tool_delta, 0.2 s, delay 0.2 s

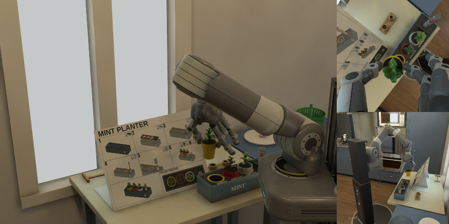R 140 847 1824, 11 97 22, 89 0 -46, 51, tips 0 -38 175, 30 94 176, 0 36 177, -30 102 174. Base. Camera 1060, 0 37 93, 100 1 0

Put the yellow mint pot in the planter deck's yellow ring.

R476533555498500507485t500525492i500500500m500462486r500506496 B500500500
